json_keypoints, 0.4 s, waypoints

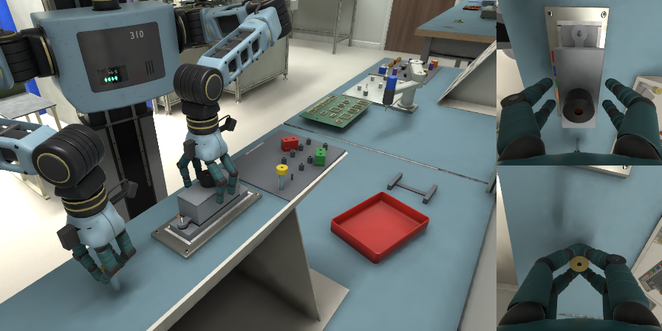R 533 -228 59, 0 0 -100, 90 43 0, 0, tips 19 -3 130, 19 4 130, -19 7 130, -19 -5 131. L 470 9 87, 0 0 -100, 96 27 0, 74, tips 18 45 131, 19 -45 131, -19 -45 131, -19 45 131. Base. Camera 997 -270 508, -68 50 -53, 60 80 -2
{"right": {"points": [533.1, -228.0, 178.9, 524.1, -232.1, 58.9, 542.1, -223.5, 58.9], "thumb": [18.8, -2.7, 130.3], "index": [18.6, 3.9, 130.4], "middle": [-18.6, 6.5, 130.3], "ring": [-18.6, -5.5, 130.9]}, "left": {"points": [469.6, 9.4, 206.7, 514.8, 21.7, 86.7, 424.3, -3.3, 86.7], "thumb": [18.5, 44.6, 131.2], "index": [18.6, -45.4, 131.4], "middle": [-18.6, -44.9, 131.2], "ring": [-18.6, 45.0, 131.2]}, "base": [0.0, 0.0, 0.000]}

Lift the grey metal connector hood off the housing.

{"right": {"points": [533.0, -228.0, 178.9, 524.0, -232.3, 58.9, 542.0, -223.6, 59.0], "thumb": [18.9, 1.9, 128.0], "index": [18.6, -5.2, 125.8], "middle": [-18.6, -1.2, 126.7], "ring": [-18.6, 3.8, 126.8]}, "left": {"points": [469.8, 9.5, 198.0, 502.8, 18.5, 78.0, 436.5, 0.2, 78.1], "thumb": [18.5, 30.9, 130.8], "index": [18.6, -29.4, 130.5], "middle": [-18.6, -29.2, 130.3], "ring": [-18.6, 28.8, 130.3]}, "base": [0.2, -0.1, 0.000]}
